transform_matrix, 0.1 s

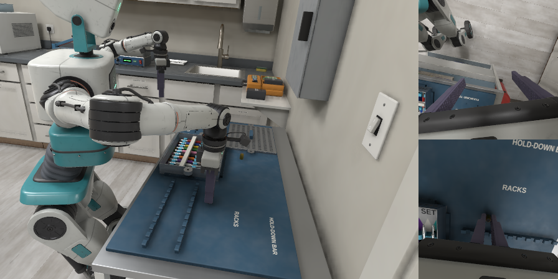R 430 -325 33, 0 0 -100, -36 -93 0, 14. L 329 400 160, 0 0 -100, 0 100 0, 128. Base. Camera 246 -973 533, 23 88 -42, 97 -22 7
right matrix: 0.934 -0.356 0.002 0.430 -0.356 -0.934 0.000 -0.325 0.002 0.000 -1.000 0.033; gripper: 0.014
left matrix: -1.000 -0.001 -0.001 0.329 -0.001 1.000 -0.002 0.400 0.001 -0.002 -1.000 0.160; gripper: 0.128
base: 0.000 0.000 0.000

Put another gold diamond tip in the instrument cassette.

right matrix: 0.934 -0.356 0.002 0.430 -0.356 -0.934 0.000 -0.325 0.002 0.000 -1.000 0.039; gripper: 0.000
